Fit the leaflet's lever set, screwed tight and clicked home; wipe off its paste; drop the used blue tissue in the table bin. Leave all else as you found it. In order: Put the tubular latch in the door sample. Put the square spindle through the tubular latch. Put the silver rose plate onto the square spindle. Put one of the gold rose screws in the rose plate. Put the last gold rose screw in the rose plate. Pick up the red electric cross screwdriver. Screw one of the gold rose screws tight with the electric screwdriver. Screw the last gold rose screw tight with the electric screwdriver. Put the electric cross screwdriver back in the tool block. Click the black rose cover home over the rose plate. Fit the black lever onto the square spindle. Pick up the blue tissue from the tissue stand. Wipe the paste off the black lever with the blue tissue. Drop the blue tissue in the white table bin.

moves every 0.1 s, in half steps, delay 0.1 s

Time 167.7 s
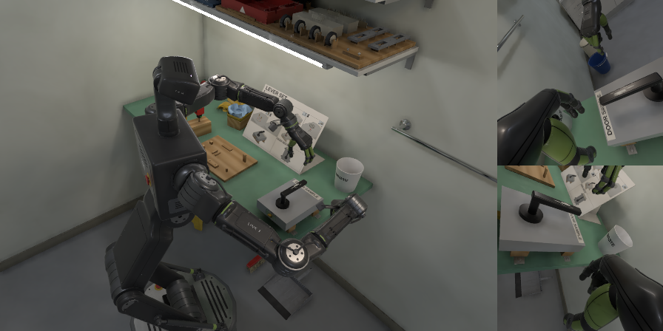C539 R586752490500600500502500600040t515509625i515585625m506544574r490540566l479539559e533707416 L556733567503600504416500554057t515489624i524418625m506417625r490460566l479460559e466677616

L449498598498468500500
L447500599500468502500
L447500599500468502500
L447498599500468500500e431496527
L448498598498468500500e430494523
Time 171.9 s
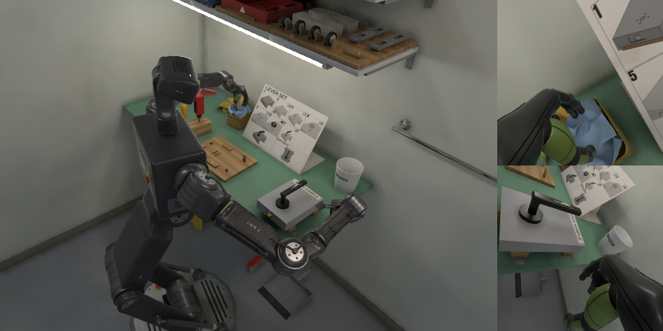C539 R586752491500600500502500600040t515509625i515585625m506544574r490540566l479539559e534707416 L495757701500600500437500422054t515488624i524419625m506418625r490460566l479460559e428689630

L498528498
L498518498
L499514496
hold
L498500498
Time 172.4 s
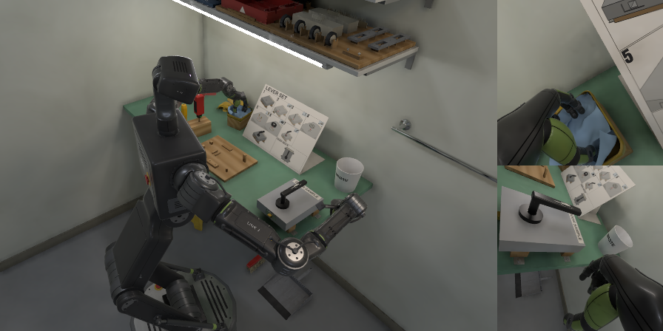C539 R586752491500600500502500600040t515509625i515585625m506544574r490540566l479539559e534707416 L495764701500600500437500422054t515488624i524419625m506418625r490460566l479460559e430692629

hold
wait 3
Lt500495500i500505500m500505500
hold
Lt500495500i500505500m500505500
L499498496t500496500i500505500m500505500
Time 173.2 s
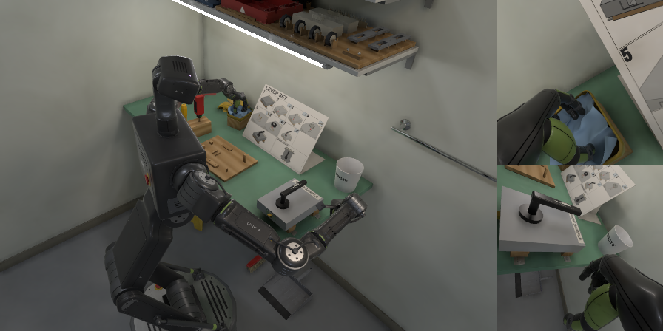C539 R586752491500600500502500600040t515509625i515585625m506544574r490540566l479539559e534707416 L495764701500600500437500422046t515484624i524423626m506423625r490460566l479460559e430692629

Li500505500m500505500
Lt500497500i500505500m500505500
Lt500497500i500506500m500505500
Lt500496500i500506500m500505500
Lt500496500i500506500m500505500
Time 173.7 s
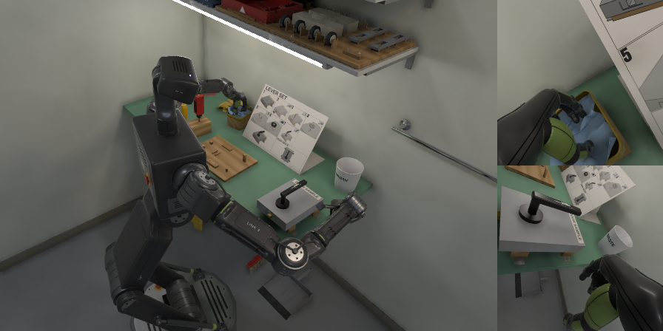C539 R586752491500600500502500600040t515509625i515585625m506544574r490540566l479539559e534707416 L495764701500600500437500422034t515479624i524430626m506431625r490460566l479460559e430692629

Lt500496500i500506500m500505500
Lt500496500i500506500m500505500
Lt500496500i500506500m500505500
Lt499496500i500506500m500505500
Lt499496500i500506500m500505500
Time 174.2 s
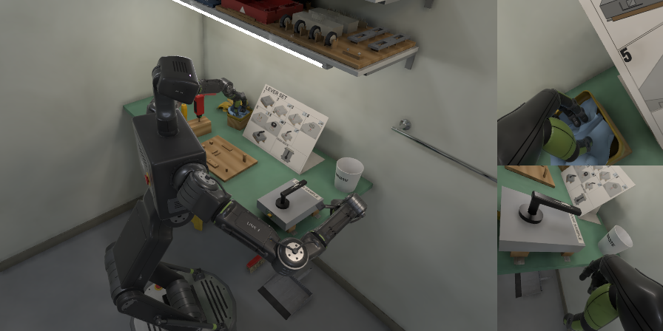C539 R586752491500600500502500600040t515509625i515585625m506544574r490540566l479539559e534707416 L495764701500600500437500422019t516473624i524439626m506439625r490460566l479460559e430692629

Lt500496500i500506499m500505500
Lt500496500i500507499m500505500
Lt500495500i500506500m500505500
Lt500495500m500505500
Lt500495500i499505499m500505500
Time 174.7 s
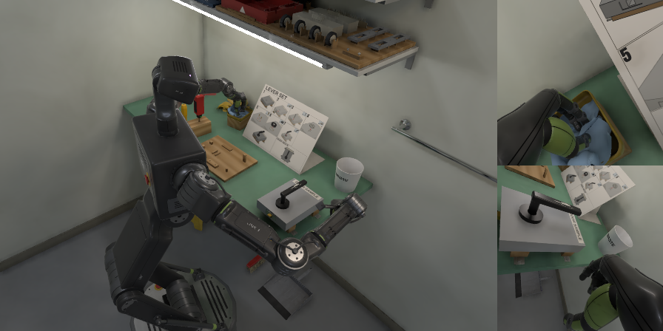C539 R586752490500600500502500600040t515509625i515585625m506544574r490540566l479539559e534707416 L495764700500600500437500422005t515467624i524448626m506446625r490460566l479460559e430692629

Lt500495500i499505499m500505500
Lt500495500m500505500
Lt500494500
Lt500497499i499501500m500501499
Lt501489496i498505498m499505497r500500499
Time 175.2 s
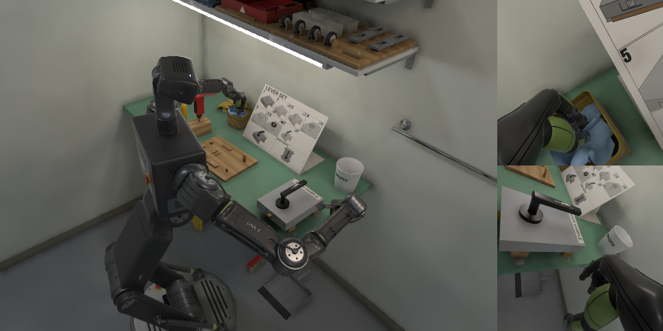C539 R586752490500600500502500600040t515509625i515585625m506544574r490540566l479539559e534707416 L495763701500600500437500422000t515464626i524451625m506452626r490460566l479460559e430692629

Lt502482494i497508497m499508496r500500497l500500497
Lt502478492i497509496m499510495
Lr500500497
Lr500500497l501499498
Ll501499498
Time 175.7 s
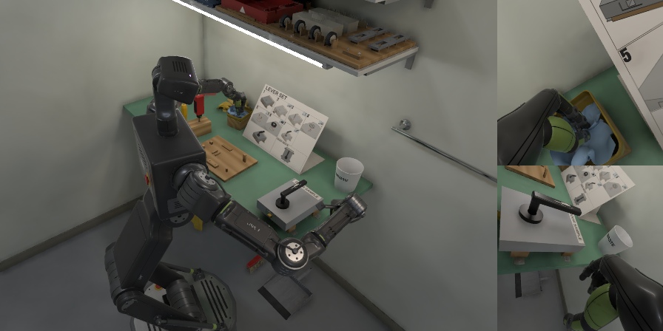C539 R586752491500600500502500600040t515509625i515585625m506544574r490540566l479539559e534707416 L495764700500600500437500422000t515464625i523451625m508452626r490460562l479460556e430692629

Lr500500497l500499498
Ll500500498
L498496498r500499497l500500498
L498486498l500499498
L498470500i498510496e499482504
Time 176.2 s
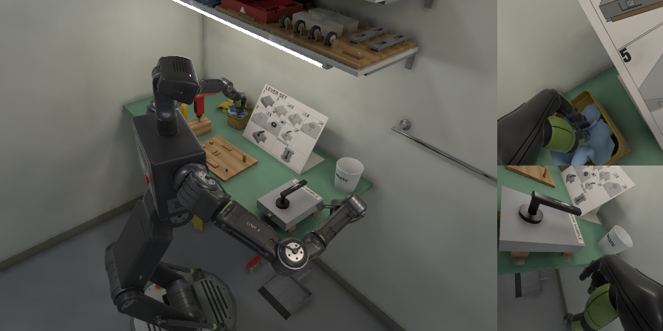C539 R586752491500600500502500600040t515509625i515585625m506544574r490540566l479539559e534707416 L495763700500600500437500422000t515463625i523451625m508452626r490459558l479459552e429692629

L498454498r499499499l500499499
L497440495r499499499
L497424495l500500499
L498414498r500499499
L498412498
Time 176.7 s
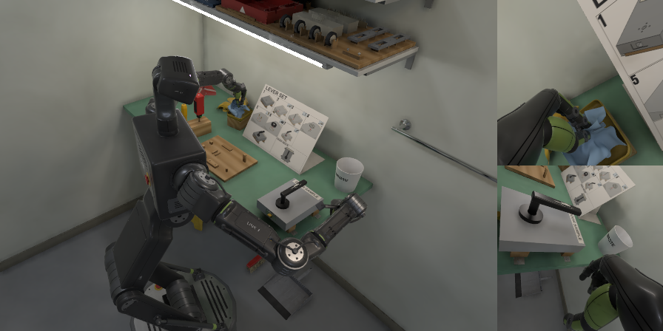C539 R586752491500600500502500600040t515509625i515585625m506544574r490540566l479539559e534707416 L495746701500600500437500422000t516464625i525452625m508452626r490458556l478458551e425684630

L499422496
L497444495
L496466497
L498484498
hold
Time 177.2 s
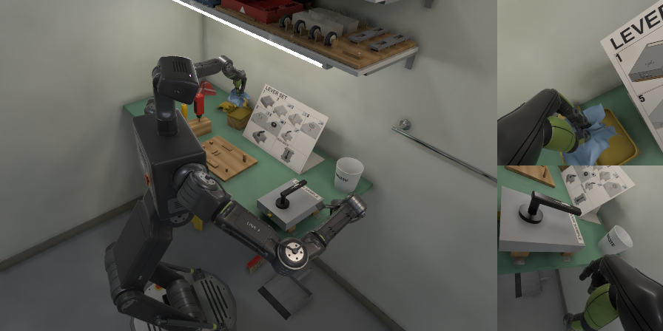C539 R586752491500600500502500600040t515509625i515585625m506544574r490540566l479539559e534707416 L495734701500600500437500422000t516464625i525452625m508452626r490457556l478458551e423680630

hold
hold
hold
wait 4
R485498493500494500500 L502496480498504500500
R466498489500484500500 L508496459498508500500
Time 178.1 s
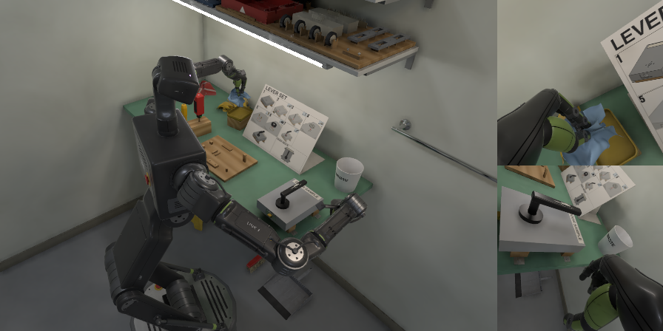C539 R586752491500600500502500600040t515509625i515585625m506544574r490540566l479539559e533707416 L495734700500600500437500422000t516464625i525452625m508452626r490457556l478458551e422680630

R445498481500474500500 L514494431496512501500e474490499
R431498476500468500500 L519494408494514501500e467492500
R439498479500472500500 L524492393492518500500e470494498
R458500485500480500500 L525494389492520500500
R479500492 L527492389491518502500
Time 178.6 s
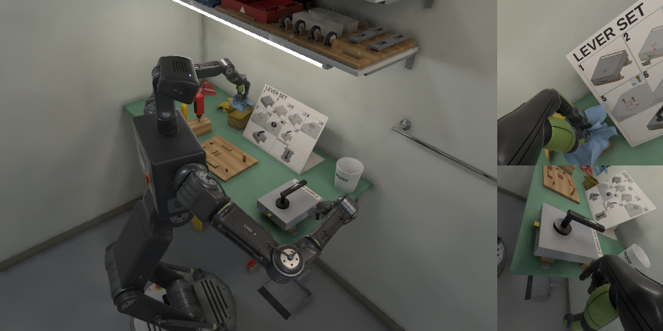C539 R571752486501600500479500598040t515509625i515585625m506544574r490540566l479539559e529707409 L500733678499600495427496432000t516464625i525452625m508452626r490457556l478458551e414678630

L528492391491518502500
L529490389492520500500
L527492389492520500500
L526490391492518500500e512492500
L528488391493518503500e524486501
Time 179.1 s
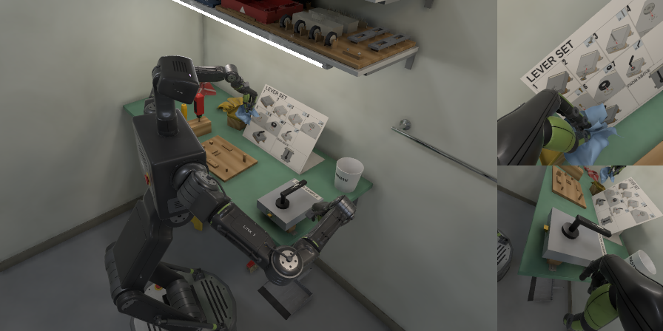C539 R570752486500600500477500597040t515509625i515585625m506544574r490540566l479539559e529706408 L508731649497599488416491446000t516464625i525453625m508452626r490457556l478458551e413678630

R498498498500498500500 L528488391493518503500
L528488391492518500500
L530486392492518500500
L530488392492518500500
L530488392494516501500
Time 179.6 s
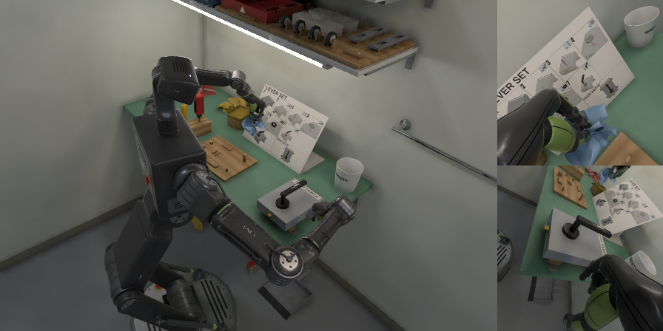C539 R570752486500600500476500597040t515509625i515585625m506544574r490540566l479539559e529707408 L516728619494598483409487461000t516464625i525453625m508452626r490457556l478458551e422676630

L528488391494516501500e556488495
L528488391492518500500e563482490
L530488392492518500500
R498498500 L530488394494516501500
L530488392494516501500
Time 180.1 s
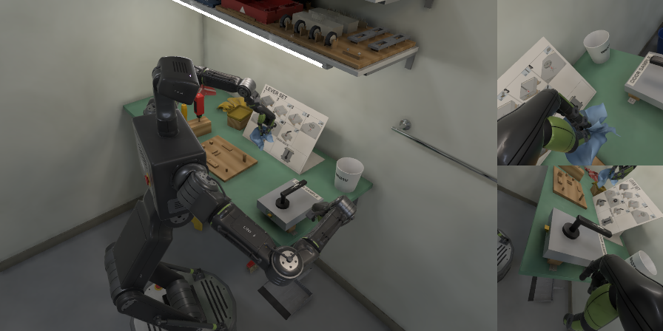C539 R570752485500600500476500597040t515509625i515585625m506544574r490540566l479539559e529707408 L525726590490597478404485477000t516463625i525453625m508452626r490457556l478458551e438673628

L530490392494518501500
L530492394492518500500e577492471
L532492394492516500500e576490467
L532494392492516498500e577494461
L530498392494516499500i496508497e576502456
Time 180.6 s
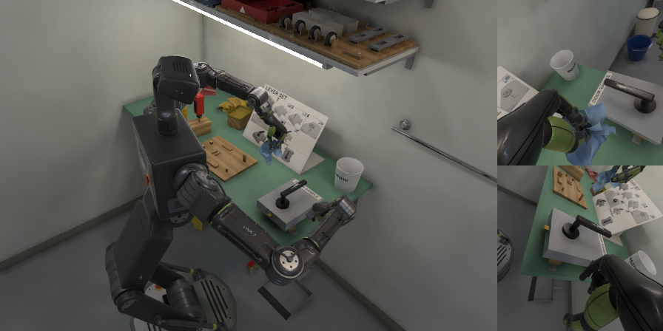C539 R570752485500600500476500597040t515509625i515585625m506544574r490540566l479539559e529706408 L534724561485595473402483493000t516463625i525453625m508452626r490457556l478458551e459670620

L528498393494516501500e575502450
L528504393492516500500e572504445
L527510395492516498500
L525526409494516499500
L521540429494512499500
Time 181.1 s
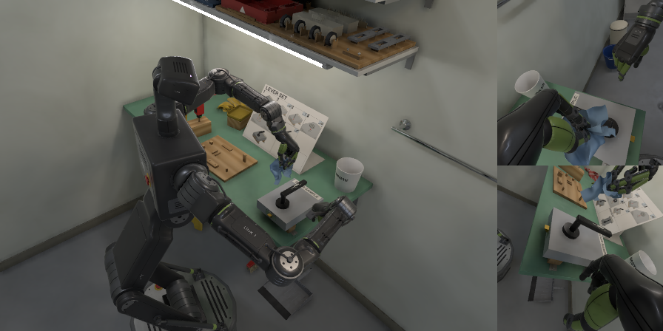C539 R570752485500600500476500597040t515509625i515585625m506544574r490540566l479539559e529707408 L542726532480593470402482510000t515464625i523452625m508452626r490457556l478458551e478673605

L512558460496506499500
L506566489
L503560505e505532497
L502548509e503524496
L508530512e503518496
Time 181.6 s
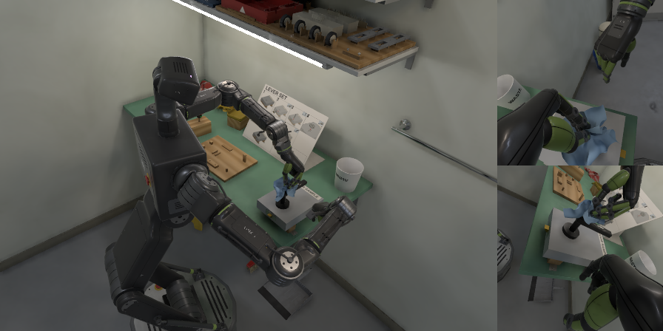C539 R570752485500600500476500597040t515509625i515585625m506544574r490540566l479539559e529706408 L545741525479593469403482514000t515464625i523452625m508452626r490457556l478458551e482682602

L515518515e503514496
L520506520e503508496
L525504528e503506496
L529504530500500500500
L529504530
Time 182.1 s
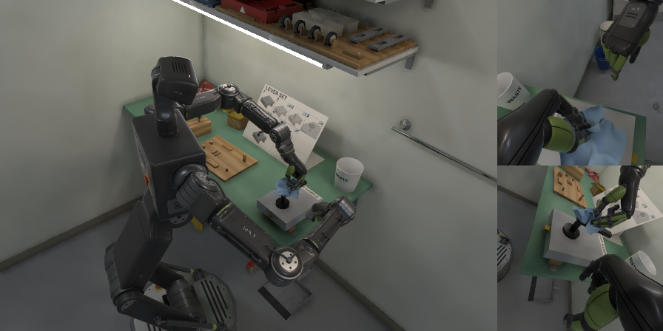C539 R570752485500600500476500597040t515509625i515585625m506544574r490540566l479539559e529707409 L551744529479593469403483515000t515464625i523453625m508453625r490457556l478458551e483684601

L527504528
L525504528
L525504528
L527502528
L527502528
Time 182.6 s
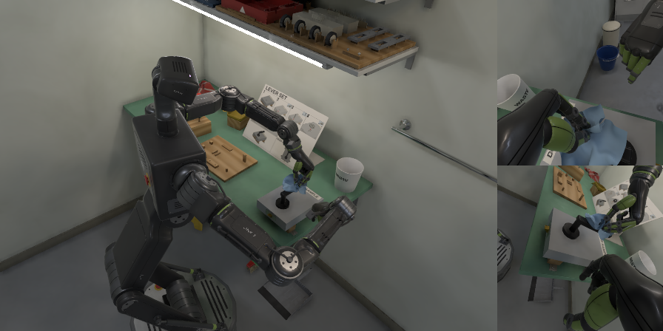C539 R570752485500600500476500597040t515509625i515585625m506544574r490540566l479539559e529707409 L559744535479593469403483514000t515464625i523453625m508453625r490457556l478458551e484685599

L523502525
L512502519500500500500
L502502509
hold
hold
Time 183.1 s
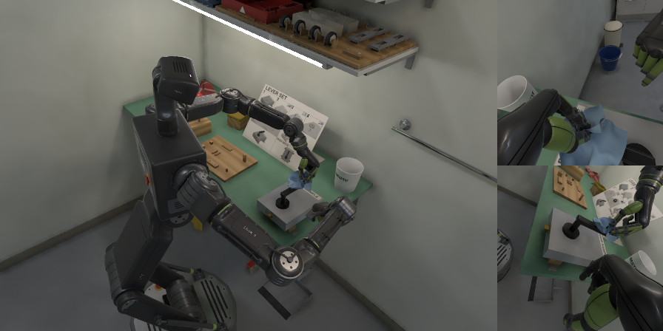C539 R570752485500600500476500597040t515509625i515585625m506544574r490540566l479539559e529707408 L563744539479593469403483515000t515464625i523453625m508452625r490457556l478458551e485686598

L506488509
L511470515
L510438510t502481494i498507497m497508496e503468496
Re504498503 L501416504e503454496
L498422500t502481493e503458495
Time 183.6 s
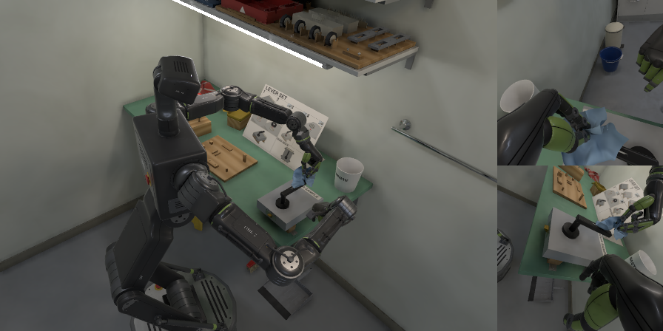C539 R570752485500600500476500597040t515509625i515585625m506544574r490540566l479539559e529706408 L566733541479593469403483514000t515463625i524453625m505453626r490457556l478458551e485680598

L496446499500502500500t502481493m500508495
L496470501t502480493i497508497
L498488502
hold
L498500502t502480493
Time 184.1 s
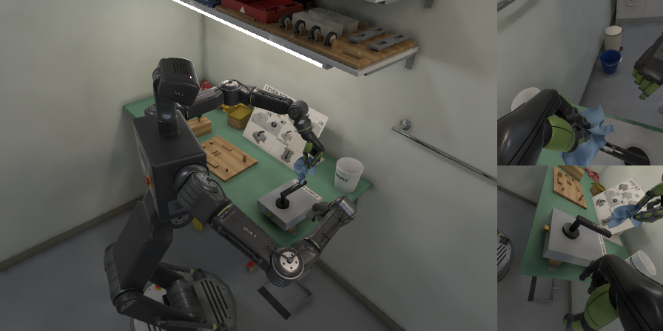C539 R570752485500600500476500597040t515509625i515585625m506544574r490540566l479539559e529707408 L566726541479593470403482515000t515463625i524452625m504454625r490457556l478458551e485677597

Lt502479492
hold
L495498503
L495498505
hold
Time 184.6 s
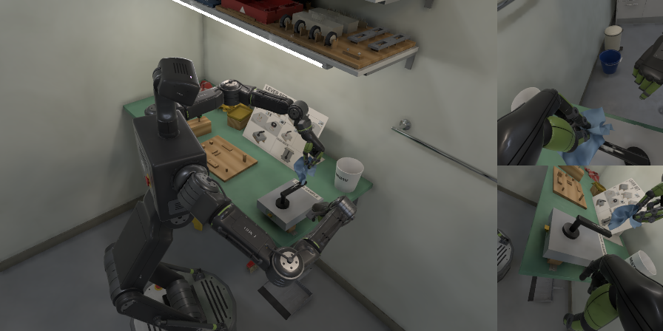C539 R570752485500600500476500597040t515509625i515585625m506544574r490540566l479539559e529707408 L566726542479593470403483515000t515463625i524452625m504454625r490457556l478458551e485677598

L496498501
hold
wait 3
Re500490502 L487498493509500498500
L477498485519498498500
L466496475529498498500
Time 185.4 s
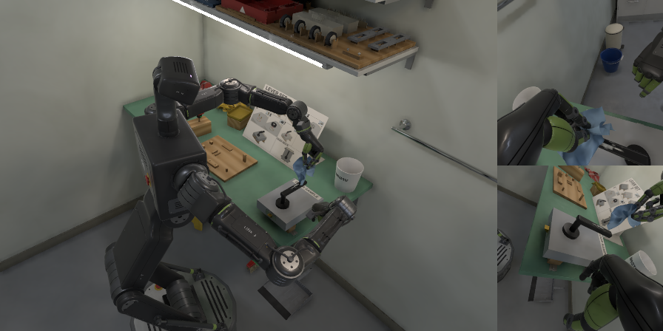C539 R570752485500600500476500597040t515509625i515585625m506544574r490540566l479539559e529705408 L564726540480595475402483513000t515463625i524452625m504454625r490457556l478458551e485673598

L459500469535498499500
L457494469537498497500
L457496471537500497500
L457500471537500497500
L457504469537498497500
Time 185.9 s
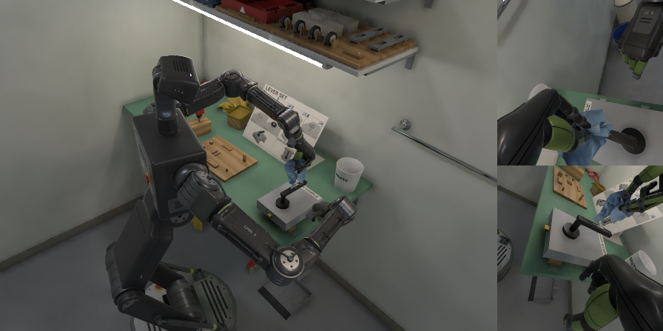C539 R570752485500600500476500597040t515509625i515585625m506544574r490540566l479539559e529705408 L553727533482598508402481507000t515463625i524452625m504454625r490457556l478458551e488662589

L459512469536498495500e521468439
L462524474535500497500m501508496e521478437
L473542484525500499500e522508453
L487558493515500499500e520546482
L495560503e516566501
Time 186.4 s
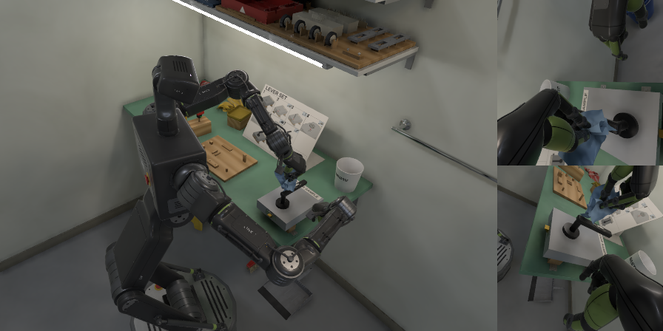C539 R570752485500600500476500597040t515509625i515585625m506544574r490540566l479539559e529705408 L546736528484593532402483501000t515462625i524452625m503454625r490457556l478458551e493661577

L500552508e511566508
L506536509
L510522512
L515508515
L520502522
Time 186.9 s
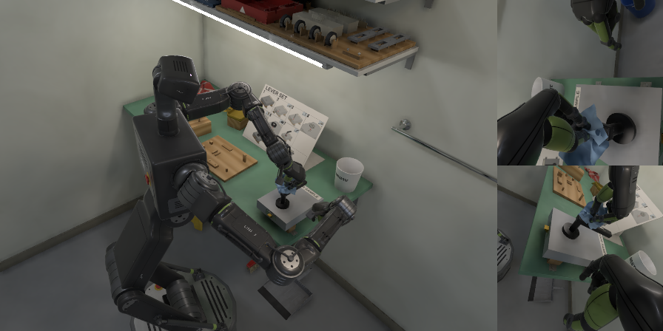C539 R570752485500600500476500597040t515509625i515585625m506544574r490540566l479539559e529705408 L548744530484593533402483502000t515463625i524452625m503455625r490457556l478458551e494671579

L525502528
L527502528
L525502528
L523502525
L523502525
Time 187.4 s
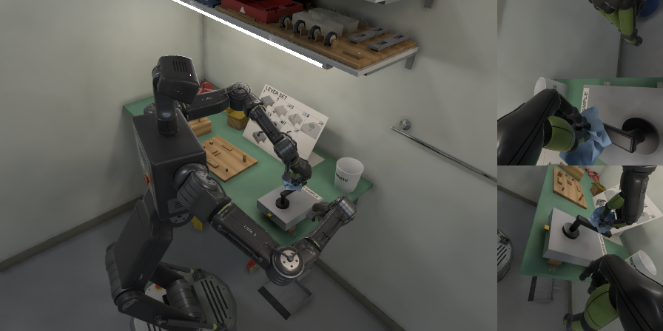C539 R570752485500600500476500597040t515509625i515585625m506544574r490540566l479539559e529706408 L555744536484593533402483502000t515463625i524452625m503455625r490457556l478458551e494672581

L523502527
L525502528
L523498527
L518484522e500494498
L513464515e498480498
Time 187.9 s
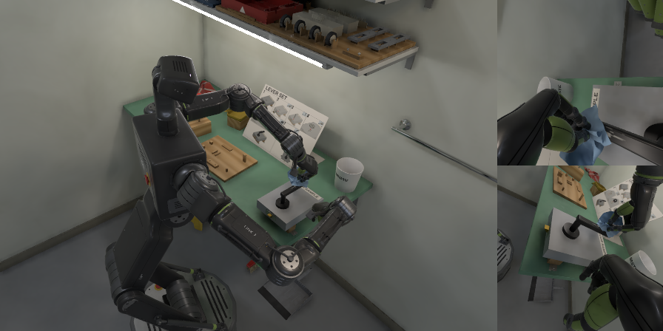C539 R570752485500600500476500597040t515509625i515585625m506544574r490540566l479539559e529706408 L562744542484593533402482501000t515463625i524452625m503454625r490457556l478458551e494673581

L507434506t502485495i498507497m502505497e496466497
L500416502e494460499
L498428502e494468499
L498452502t501484495e496480497
L498476502t501483494e499490496
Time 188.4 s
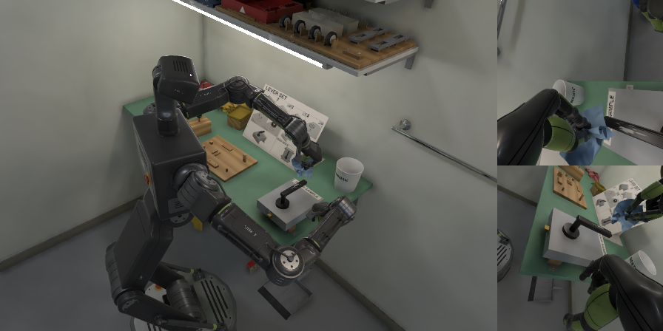C539 R570752485500600500476500597040t515509625i515585625m506544574r490540566l479539559e529705408 L564727543484593533401483501000t515463625i524452625m505454625r490457556l478458551e492664581

hold
Lm500507496
Lt501482494
Li497507497
hold
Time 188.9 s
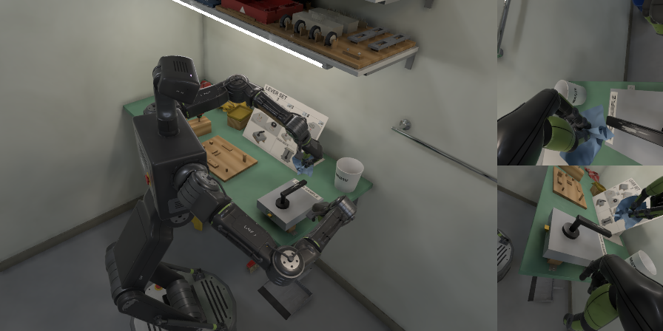C539 R570752485500600500476500597040t515509625i515585625m506544574r490540566l479539559e529706408 L564727543484593533401483501000t515463625i524452625m505454625r490457556l478458551e492664581

hold
Lt502481493
Li497508497
hold
Lt502480493m500508496
hold
L496496501498500500500m500508495
L489496494495500495500t502480492i496509496
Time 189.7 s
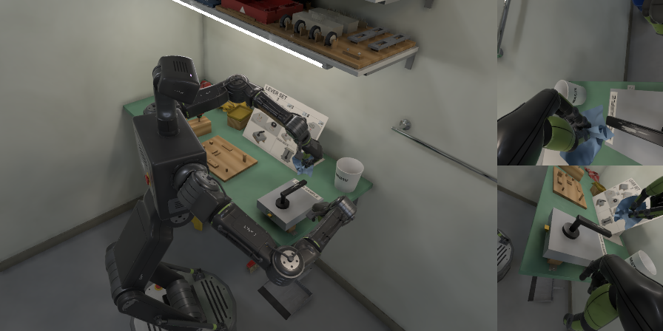C539 R570752485500600500476500597040t515509625i515585625m506544574r490540566l479539559e529706408 L564727543484593533401483501000t515462625i524452625m506453626r490457556l478458551e492664582

L480498486490502488500
L470498478486504481500
L461498472480504476500
L456498467477504471500
L456500467477504471500
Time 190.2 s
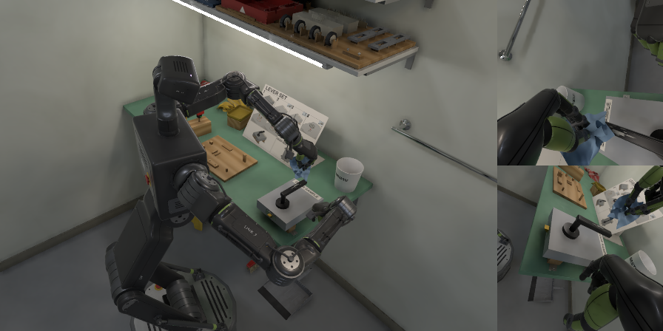C539 R570752485500600500476500597040t515509625i515585625m506544574r490540566l479539559e529706408 L558726537500598521400499505000t516462625i523451625m508453625r490457556l478458551e487664591

L458506465477504473500
L460514465479506473500
L467534473482504476500e494542519
L477552485487502483500
L489562494492502490500
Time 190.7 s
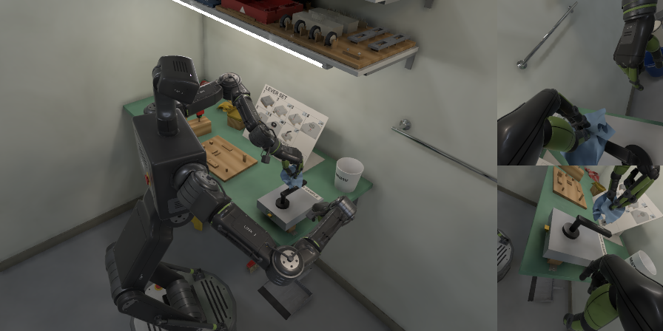C539 R570752485500600500476500597040t515509625i515585625m506544574r490540566l479539559e529705408 L549731527524597502403524507000t516462625i523451625m508453625r490457556l478458551e484674598

L498562502
L503548507
L504532509
L509516514e500502500
L518508522e497498504
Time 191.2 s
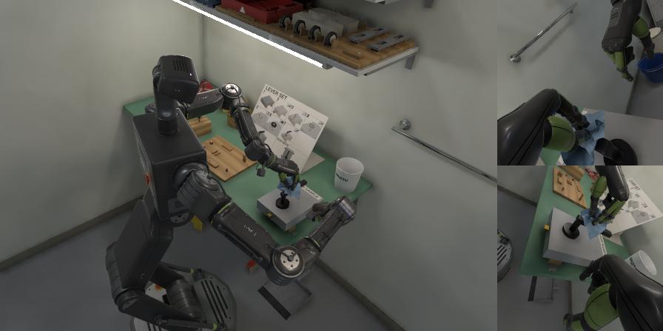C539 R570752485500600500476500597040t515509625i515585625m506544574r490540566l479539559e529705408 L549743527527596499404527507000t516462625i523451625m508453625r490457556l478458551e484682599

L527508530e494502507
L528508532e494502507
L529508530e497500504
L527508530
L525506529
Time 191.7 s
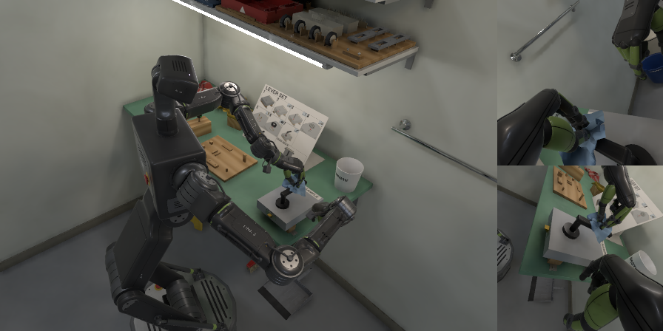C539 R570752485500600500476500597040t515509625i515585625m506544574r490540566l479539559e529705409 L556744533527596499404527507000t516462625i523451625m508453625r490457556l478458551e483681601

L525506529
L527506530
L527504530
L521492525
L516472520e498476502
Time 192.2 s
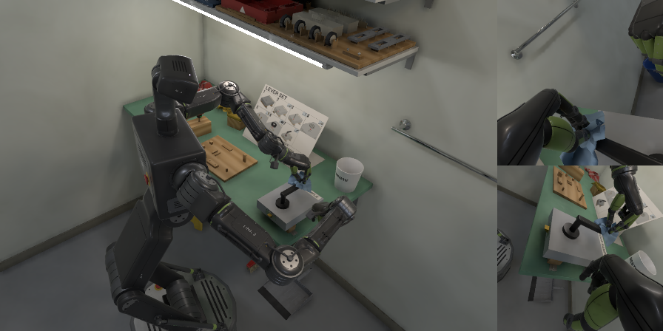C539 R570752485500600500476500597040t515509625i515585625m506544574r490540566l479539559e529705408 L563744539527596499404527507000t516462625i523451625m508453625r490457556l478458551e482680602

L508440510e498454500
L500418502e493446503
L498422500e494452501
L498448502e496470499
L498472502e498482498
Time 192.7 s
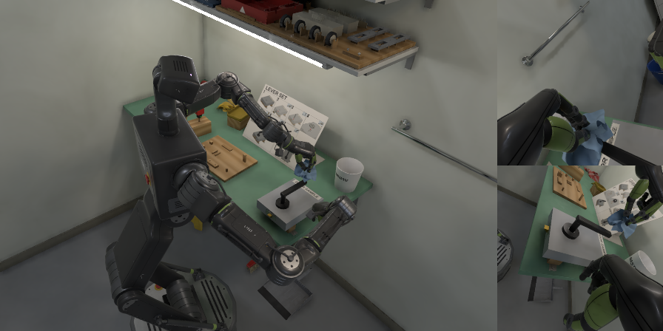C539 R570752485500600500476500597040t515509625i515585625m506544574r490540566l479539559e529705408 L565729541527596500404527507000t516462625i523451625m508453625r490457556l478458551e481669602

L498488502
hold
hold
hold
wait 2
L495496513498498502500
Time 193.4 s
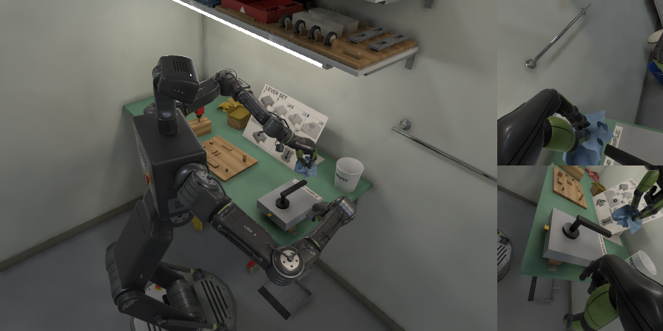C539 R570752485500600500476500597040t515509625i515585625m506544574r490540566l479539559e529705408 L565726541527596500404527507000t516462625i523451625m508453625r490457556l478458551e480668602

L495494525497494504500
L494492531499492504500
L494492529499492504500
L494494517
L496496507
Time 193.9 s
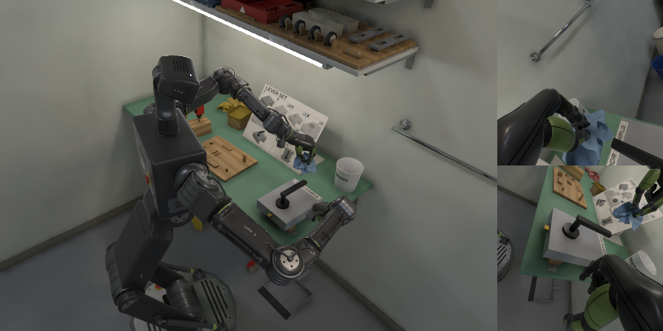C539 R570752485500600500476500597040t515509625i515585625m506544574r490540566l479539559e529705408 L564725548524597500403524501000t516462625i523451625m508453625r490457556l478458551e478667605

hold
hold
B501497496
B505489483
B509477466
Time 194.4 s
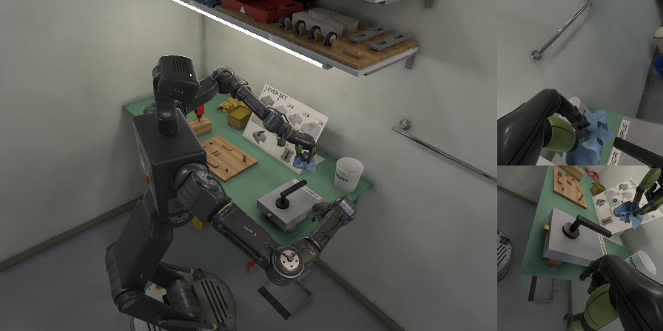C539 R570752484500600499477501597040t515509625i515585625m506544574r490540566l479539559e529705405 L565725547524597500403524502000t516462625i523451625m508453625r490457556l478458551e481667602

B513466450
B515460441
B515459440
B513464449
B510475463
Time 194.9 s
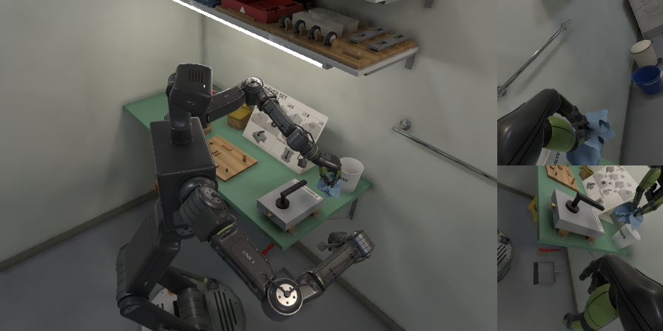C539 R580753442499600500496500600040t515509625i515585625m506544574r490540566l479539559e523705373 L587726504523597495405523521000t516462625i523451625m508453625r490457556l478458551e516667576

B504489482
hold
hold
hold
hold
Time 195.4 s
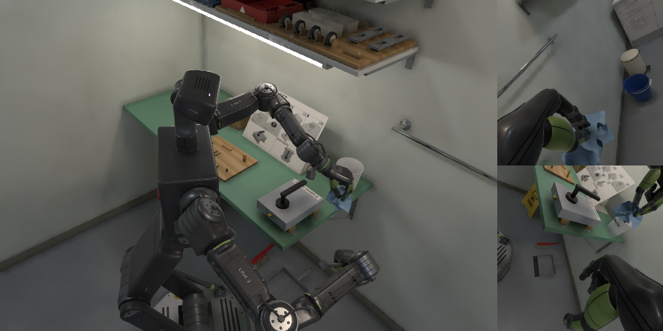C539 R579752434500600499500501600040t515509625i515585625m506544574r490540566l479539559e521705368 L589725497523597494406524525000t516462625i523451625m508453625r490457556l478458551e520667572

hold
hold
hold
hold
hold
